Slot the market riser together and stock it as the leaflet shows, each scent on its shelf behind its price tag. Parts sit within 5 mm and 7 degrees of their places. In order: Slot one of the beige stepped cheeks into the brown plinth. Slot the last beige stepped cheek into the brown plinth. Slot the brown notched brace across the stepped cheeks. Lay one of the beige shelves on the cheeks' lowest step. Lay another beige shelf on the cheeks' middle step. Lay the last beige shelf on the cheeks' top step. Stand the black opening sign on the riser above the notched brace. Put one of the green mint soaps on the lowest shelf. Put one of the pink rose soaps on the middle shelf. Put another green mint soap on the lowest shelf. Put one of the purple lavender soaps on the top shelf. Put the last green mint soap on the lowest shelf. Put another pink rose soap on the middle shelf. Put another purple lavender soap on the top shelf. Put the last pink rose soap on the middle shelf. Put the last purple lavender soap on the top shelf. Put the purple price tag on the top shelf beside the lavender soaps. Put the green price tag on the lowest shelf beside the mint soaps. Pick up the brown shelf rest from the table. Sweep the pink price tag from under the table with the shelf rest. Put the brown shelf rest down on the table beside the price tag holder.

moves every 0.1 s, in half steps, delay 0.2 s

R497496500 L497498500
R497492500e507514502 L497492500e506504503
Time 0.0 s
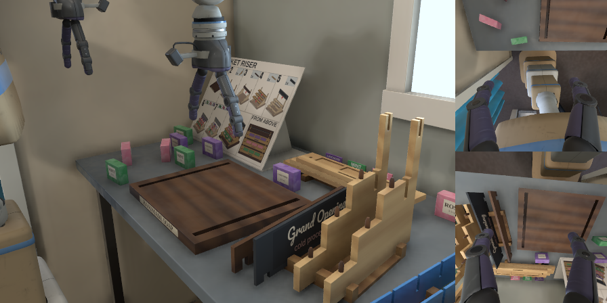C519 R488550443500600500442500582126t500426646i500574647e479461393 L412528491500600500558500418126t500575646i500426647e379448533

R497478500e518526499 L497478500e513502507
R497464500e521524499 L497466500e517496509
R497460500e513502502 L497462500e515488507
R496468498e504486504 L496468498e508482503
R496482498 L494482500e504488502
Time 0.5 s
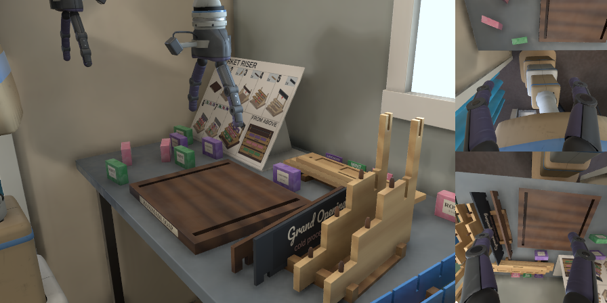C519 R488545444500600500442499582126t500426646i500574647e482464392 L412523491500600500558500418126t500575646i500426647e380447534

hold
L497498500
hold
hold
R496478501t500503500i500497500 L494476497e487478493
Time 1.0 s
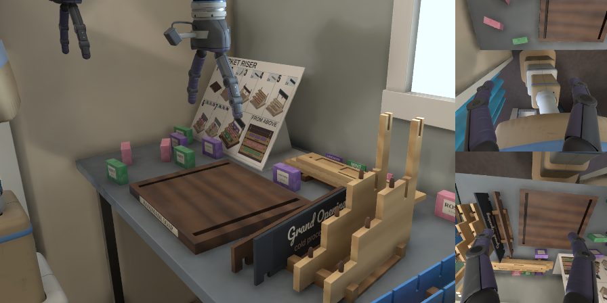C519 R488542443500600500442500582126t500426646i500574647e483462392 L412520491500600500558500418126t500575646i500426647e382445534

R496460501t500512500i500488500e487464504 L493460493e476460484
R496458498e483456502 L489476486e482468484
R496466498t500510500i500489500e486466503 L489504483e496486487
R497480500t500507499i500490499e491480505 L493510490e502494493
Rt500506500i500489500
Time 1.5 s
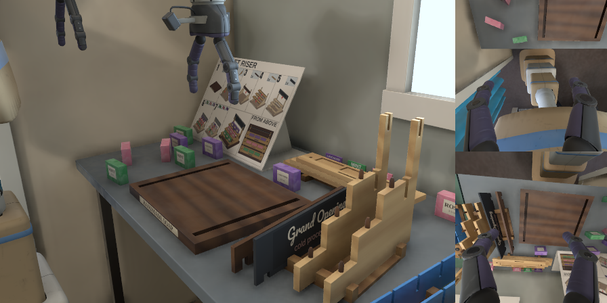C519 R488535443500600500442500582109t500437646i500563647e480456392 L411516489500600500558500418126t500575646i500426647e378439532

Rt500506500i500489500 L497498500
Rt500506500i500488500
Rt500507500i500488500
Rt500507500i500488500
R494494500t500508500i500488500 L494498500
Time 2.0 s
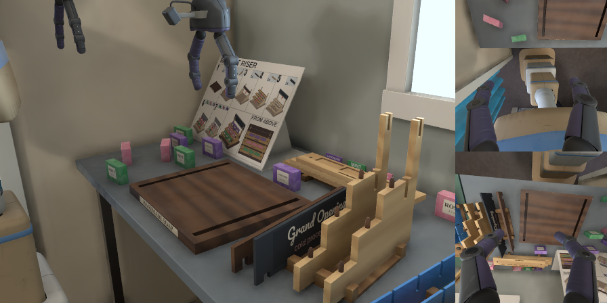C519 R488534443500600500442500582085t500446646i500547647e479453392 L411517488500600500558500418126t500575646i500426647e378438531

R494494500t500508500i500488500 L494496500
R494494500t500508500i500488500 L494496500
Rt500508500i500488500
Rt500511500i500495500
Rt500512500i500494500
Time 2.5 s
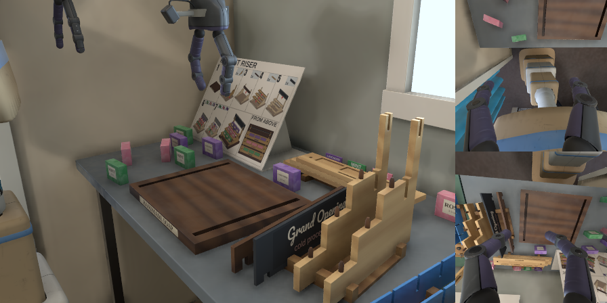C519 R487533443500600500442500582056t500458646i500530647e479453392 L410517488500600500558500418126t500575646i500426647e378438531

Rt500512500i500497500
Rt500501499i500496499
Rt500507498i500487496
Rt500502500i500498500 B500499502
Rt500509499i500491498 B502495512
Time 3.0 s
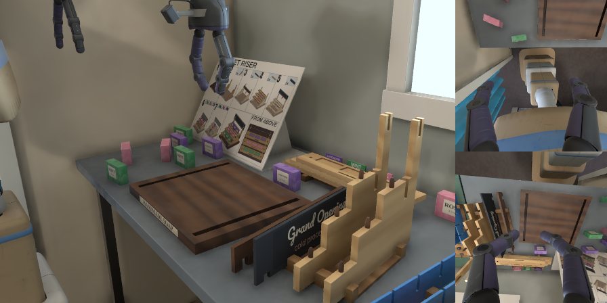C519 R488533443500600500442500582036t500471646i500523646e479453392 L410517488500600500558500418126t500575646i500426647e378438531

Rt500499501i500506502 B505487528
Rt500501501 B508480544
Rt500500501 B511476555
B512472563
B512471566
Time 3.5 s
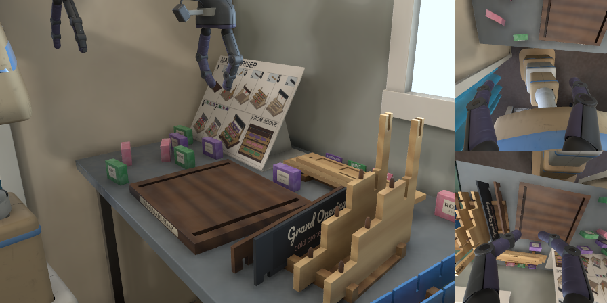C519 R492533452500600500435500576029t500475646i500521646e487453398 L410517489500600500566500425126t500575646i500426647e375438528

B512473561
B510478550
B507484537
B503491520
hold
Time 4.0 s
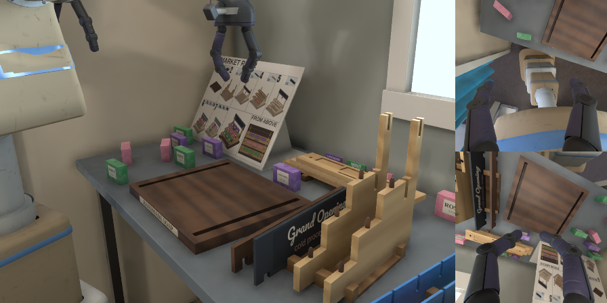C519 R499533471500600500420500560029t500477646i500522647e506453418 L412517489500600500580500441126t500575646i500426647e368438520

hold
hold
hold
hold
hold
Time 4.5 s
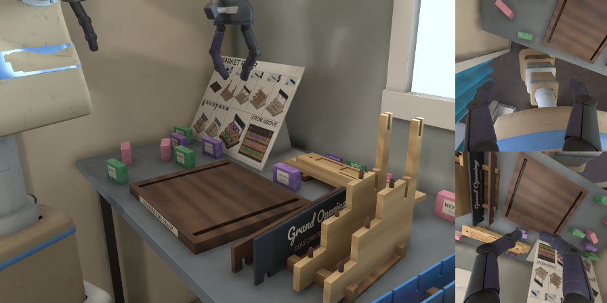C519 R499533473500600500418500558029t500477646i500522647e509453421 L411517489500600500582500442126t500575646i500426647e367438519

hold
R497494497
R500478494e494484494
R507466485501502499500e492468483
R531484460504504496500e505470453
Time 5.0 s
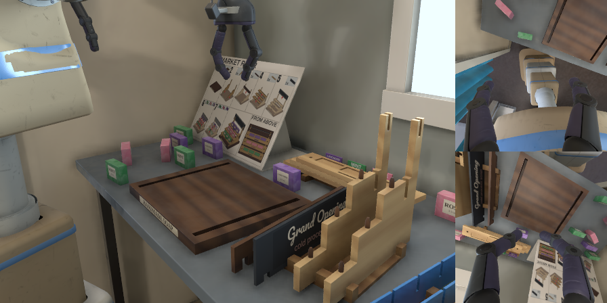C519 R499533472500600500419500558029t500477646i500522647e509453421 L411517489500600500582500442126t500575646i500426647e367438519

R554512435507506493500e520484428
R567534419507508493500e531508417
R571544412507510493500e537530412
R572546414509510492500e537546406
R572546414509508489500e530556404
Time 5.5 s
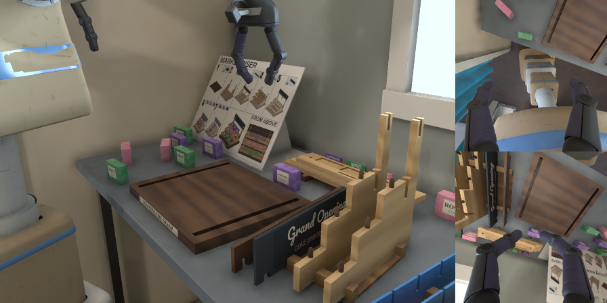C519 R512535458504600505422500562029t500477646i500522647e512448405 L411517489500600500582500442126t500575646i500426647e367438519

R570546414507508490500e519556404
R570546414509510492500
R571544415509510492500
R571546415507508490500e493576409
R567548422507508490500e487576423
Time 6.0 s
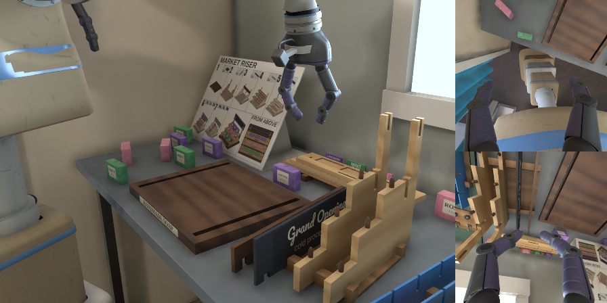C519 R533548435512598513427500569029t500477646i500522647e519463377 L412517489500600500582500442126t500575646i500426647e367438519

R558552430506508492500e484564437
R535548455504506493500
R515540480
R504520496
hold
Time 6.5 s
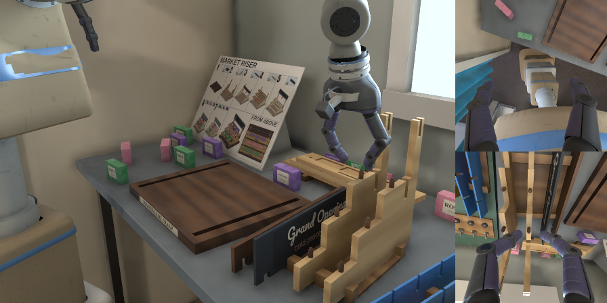C519 R548563418518597518432499573029t500477646i500522647e516480358 L412517489500600500582500442126t500575646i500426647e366438519

hold
hold
hold
hold
R497496503
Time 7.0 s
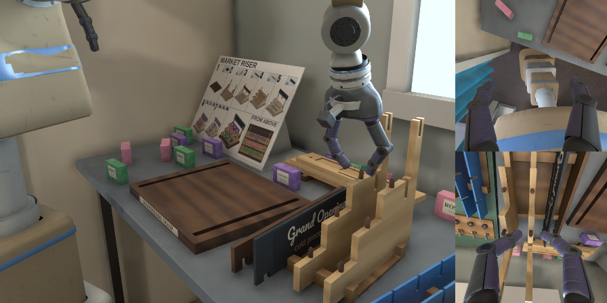C519 R548564418519597518432500573029t500477646i500522647e516481358 L412517489500600500582500442126t500575646i500426647e367438519

hold
hold
hold
R497516497t500505500i500495500
R497534497
R499536499t500505500i500495500
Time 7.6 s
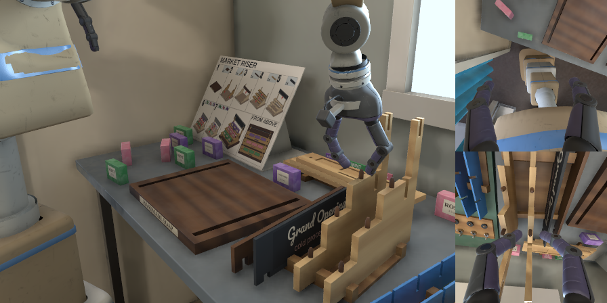C519 R548565418519597518432500573029t500477646i500522647e516481358 L412517489500600500582500442126t500575646i500426647e367438519

R497530500t500505500i500495500
R496518498t500505500i500495500
R496508498t500505500i500495500
Rt500505500i500495500
R497498500t500505500i500495500
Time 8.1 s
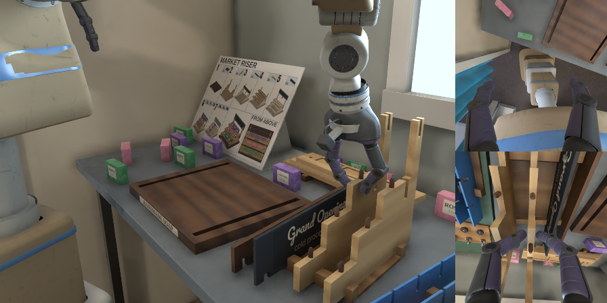C519 R548574418519597517432500573013t500485646i500515647e517482360 L412517489500600500582500442126t500575646i500426647e367438519

Rt500501499i500498499
Rt500509496i500486494
Rt500516491i500475486
R497492500t500522488i500468481
R497476500
R496454501
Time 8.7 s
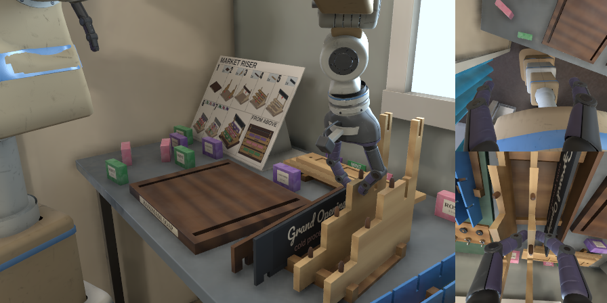C519 R548574418519597518432500573006t500489645i500511646e517482360 L412517489500600500582500442126t500575646i500426647e367438519

R494432503
R487412510
R471404531500502500500
R452410554
R436440575500504500500
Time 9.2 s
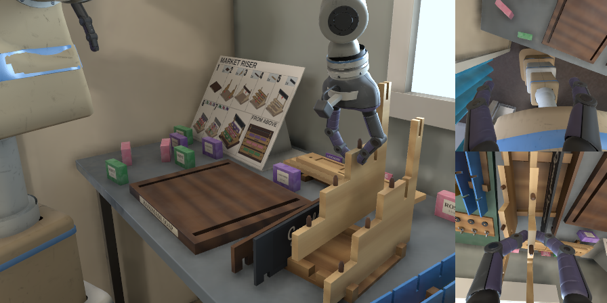C519 R547558420519596518432500573006t500489645i500511646e516481358 L412517489500600500582500442126t500575646i500426647e366438519

R422470592501506499500
R417494596503506500500
R416506597501504501500
R417510596501504501500e503464625
R415510596503506500500e492466630
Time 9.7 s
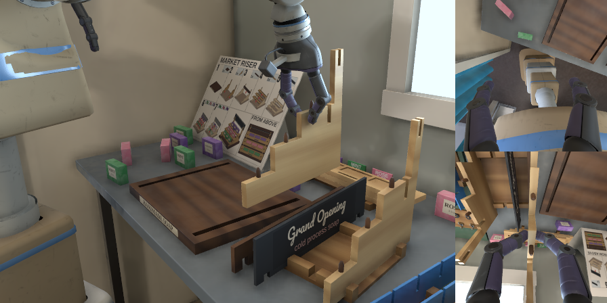C519 R528549442521596518435500576006t500489645i500511646e520471376 L412517489500600500582500442126t500575646i500426647e367438519

R416506594503506500500e482480626
R416508594503504500500e469492627
R416510594503504500500e454486625
R417508596503506500500e442488619
R419508595503506500500e434500610
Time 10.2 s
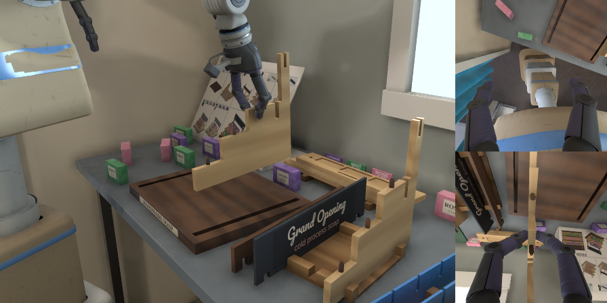C519 R506553469522596518439499579006t500489645i500511646e517464412 L411517489500600500582500442126t500575646i500426647e367438519

R416508594503504500500e424508603
R417508593504504499500
R417510593504504499500
R426516585504504499500
R436526572503504500500
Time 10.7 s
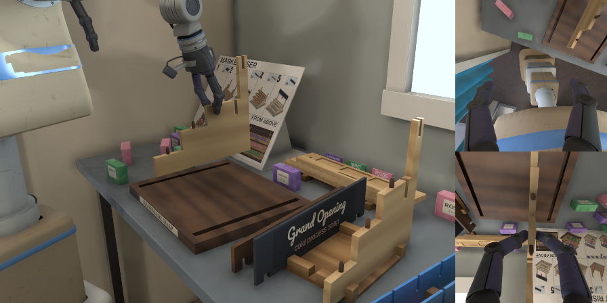C519 R484556495524595518444498583006t500489645i500511646e497465442 L411517489500600500582500442126t500575646i500426647e367438519

R462534544503502500500
R483538519
R497522503
hold
hold
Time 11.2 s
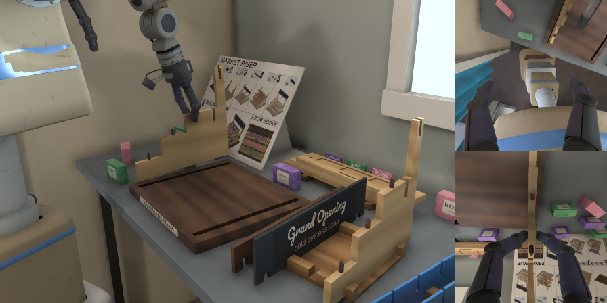C519 R472565509524595519446497584006t500489645i500511646e480474455 L411517490500600500582500442126t500575646i500426647e367438519

hold
R500498497
hold
R500500497501500499500
R501504499500502497500
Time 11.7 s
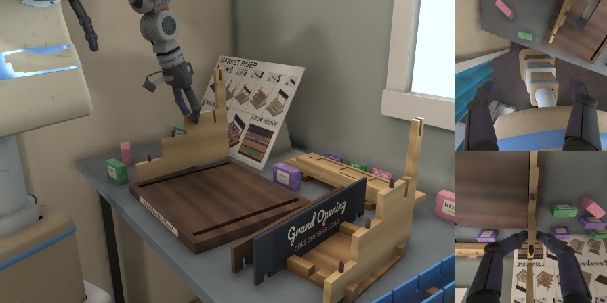C519 R473566509524595519445497584006t500489645i500511646e480474455 L411517490500600500582500442126t500575646i500426647e367438519

R500508500500502497500
R499508499
R499506499
R499506496
R496506496
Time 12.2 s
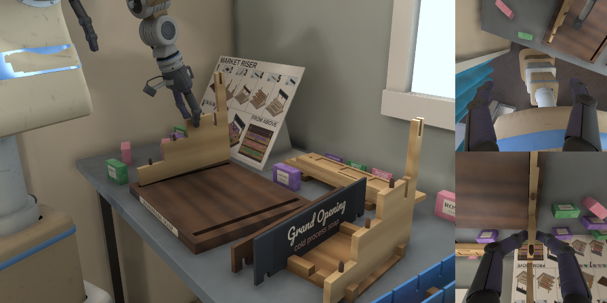C519 R473568510526595519446497584006t500489645i500511646e479476456 L411517490500600500582500442126t500575646i500426647e367438519

R494504494
R496504496499500501500
R500508497498500504500
R503510500498500504500
R504510502498500504500
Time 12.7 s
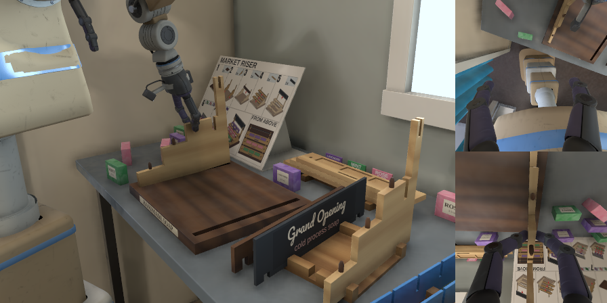C519 R472571509525595519446497584006t500489645i500511646e479478456 L411517489500600500582500442126t500575646i500426647e367438519

R504510502498500504500
R504508499e494504503 Le501500501
R501504499499500501500
hold
hold
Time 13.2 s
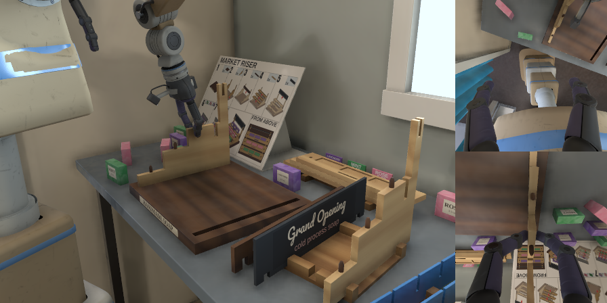C519 R473574510522596517446497584006t500489645i500511646e479480456 L411517489500600500582500442126t500575646i500426647e367438519

hold
Rt500510496i500483493
R499498499t500499500i500499500
Rt500498500i500502500
R499498499t500496500i500504500
Rt500491500i500510500
R499492499t500489500i500511500
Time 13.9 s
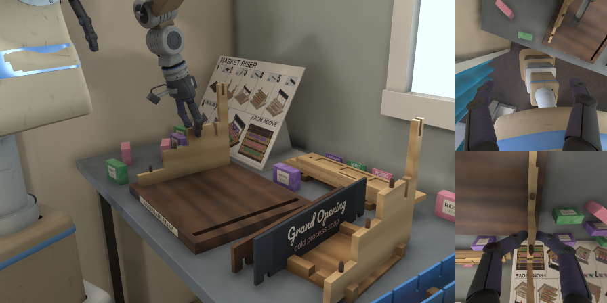C519 R473574510521596517446497584010t500487645i500513646e479480456 L411517490500600500582500442126t500575646i500426647e367438519

R499476496t500492500i500508500
R500460494i500503500
R507440487
R519430474499500501500
R542448446496498501500
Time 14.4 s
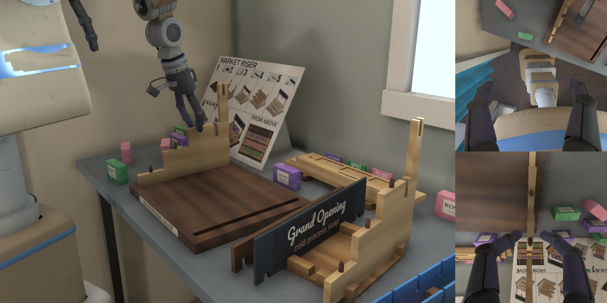C519 R473568510521596517446497584030t500476645i500523646e479477456 L411517490500600500582500442126t500575646i500426647e367437519

R564472419494496503500
R575488408494496506500t500500501e589482428
R578496405493496507500e581484422
R575498405493494507500
R573496405493494504500
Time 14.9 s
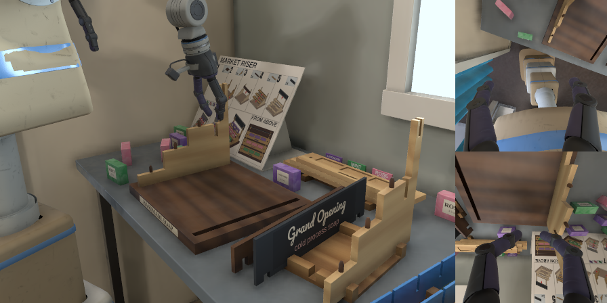C519 R489559492518597515444498583030t500476646i500523646e497468443 L411517489500600500582500442126t500575646i500426647e367437519

R574496407493496504500
R573496408494496506500
R573496408494496506500e539498405
R574496407493496504500
R573496411493496504500
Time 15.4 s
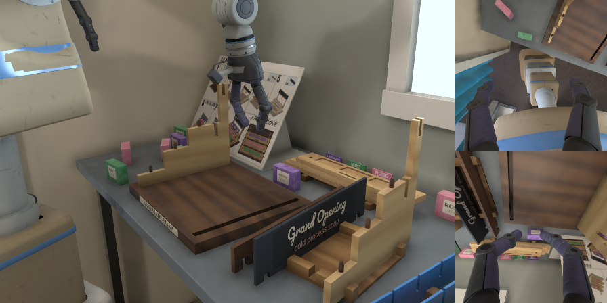C519 R510559466513599511440499580030t500476646i500523646e515466417 L411517489500600500582500442126t500575646i500426647e367438519

R573496408494496506500
R574494407494496506500
R574494410493494504500
R574496410494494503500e497504436
R573496408494496503500
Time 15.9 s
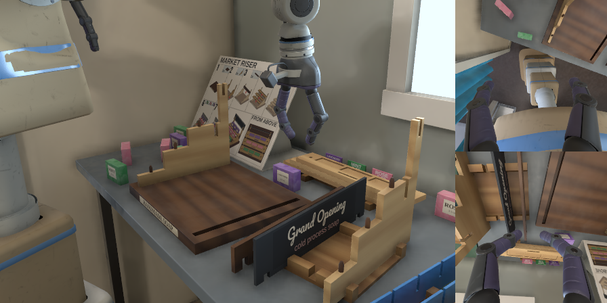C519 R530558441507600506437499577030t500476646i500523646e521468390 L412517489500600500582500442126t500575646i500426647e367438519

R573494408493496504500
R573496408494496506500
R568502415496496504500
R558510428496496501500
R536522454
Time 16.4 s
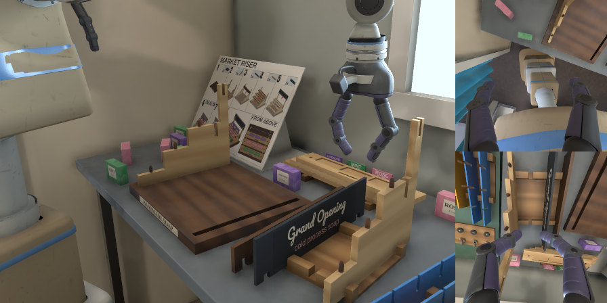C519 R551559416501600502433499574030t500476646i500523646e520471375 L412517489500600500582500442126t500575646i500426647e367438519

R515530480496498498500
R503520494
hold
hold
hold
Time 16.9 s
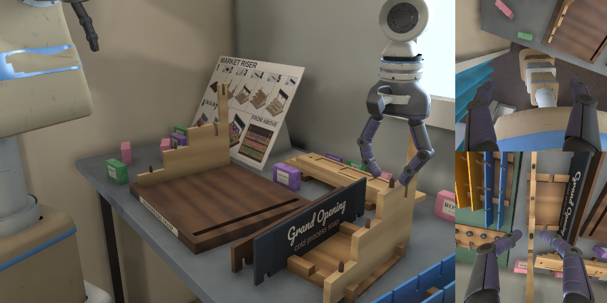C519 R558565408500600500432500573030t500476646i500523646e521474375 L412517489500600500582500442126t500575646i500426647e366438519

R497514500t500506500i500496500e503514503
R496532501e506526506
R496536498t500506500i500496500e506526506
R497530500t500506500i500496500e506522506
R497518500501500499500t500506500i500496500
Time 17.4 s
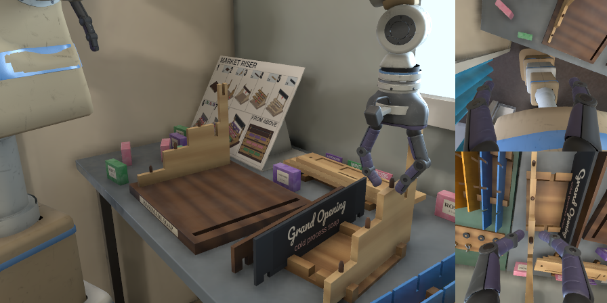C519 R558569408500600500432500573022t500481646i500520646e521477375 L412517489500600500582500442126t500575646i500426647e367438519

R496508498t500506500i500496500
Rt500506500i500496500
Rt500506500i500496500
Rt500501500i500499500
Rt500508496i500487495
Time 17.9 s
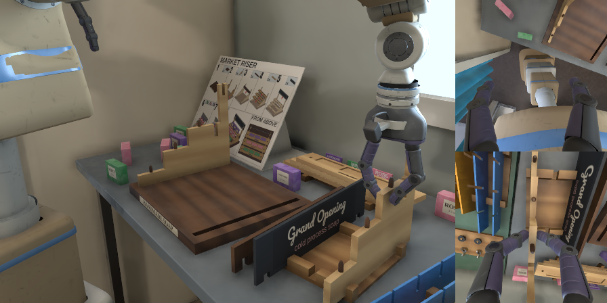C519 R558574408500600500432500573010t500489647i500515647e521480375 L411517489500600500582500442126t500575646i500426647e366438519

Rt500516491i500475487
R497494500t500522487i500468482
R497478500
R496458501i500469483
R491438503t500520489
R487420507
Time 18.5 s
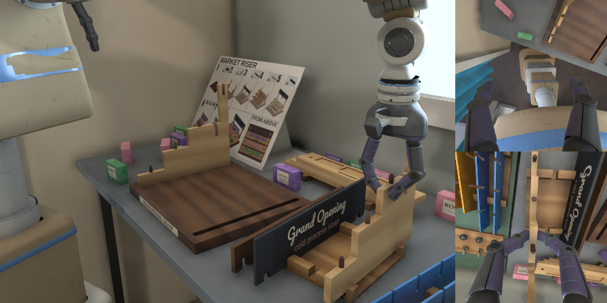C519 R558571408500600500432500573006t500492645i500514646e521480375 L412517489500600500582500442126t500575646i500426647e366438519

R468412522500504500500e496464496
R450412540500506500500e496454504
R429432559501508499500e497460511
R418462570503510500500e501478521
R409482576503510500500e502476534
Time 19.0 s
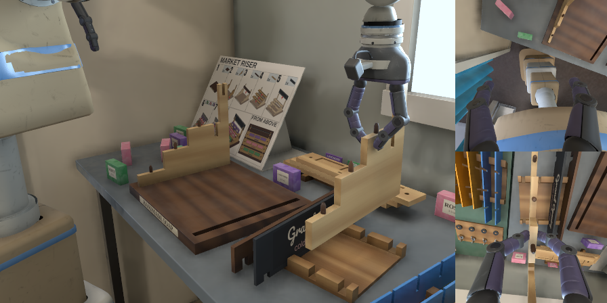C519 R551551415502600501434500575006t500492645i500514646e520472372 L411517489500600500582500442126t500575646i500426647e366438519

R408492577504510502500e502472542
R404496579504510502500e503476555
R405500577504510502500e503482564
R412514573504508502500
R421528568504508502500
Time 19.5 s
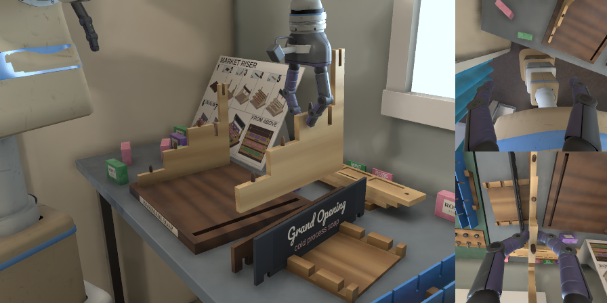C519 R527548436503600503441499581006t500492645i500514646e520465381 L412517489500600500582500442126t500575646i500426647e367438519

R438550551504506502500
R457566533504504502500
R477562517
R487548507501502501500
R493524501
